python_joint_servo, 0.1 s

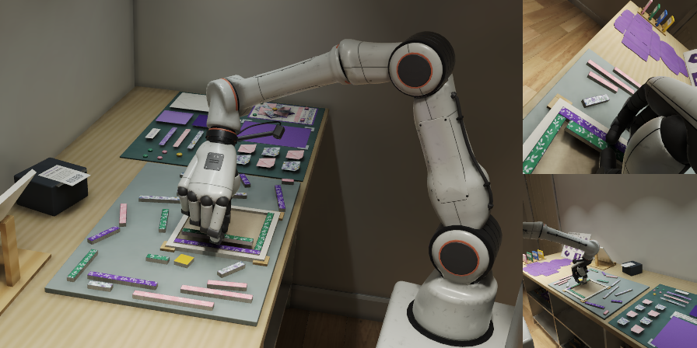R joints 8 16 100 9 93 -145, 541 56 33, -1 0 -100, -11 99 0, 1, tips 24 49 155, 26 79 157, 9 64 89, -14 60 80, -31 59 72. Torso joints 321. Base. Camera 101 1226 782, 26 -86 -43, -95 -32 6
arm.servo_j([0.143, 0.285, 1.742, 0.151, 1.622, -2.526])
arm.gripper.move(0.001)
arm.move_thumb(0.024, 0.049, 0.155)
arm.move_index(0.026, 0.079, 0.157)
arm.move_middle(0.009, 0.064, 0.089)
arm.move_ring(-0.014, 0.060, 0.080)
arm.move_little(-0.031, 0.059, 0.072)
torso.move(0.321)
base.move(0.000, 0.000, 0.000)

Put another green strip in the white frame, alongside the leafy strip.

arm.servo_j([0.142, 0.292, 1.747, 0.147, 1.621, -2.545])
arm.gripper.move(0.000)
arm.move_thumb(0.025, 0.056, 0.152)
arm.move_index(0.027, 0.074, 0.154)
arm.move_ring(-0.015, 0.061, 0.080)
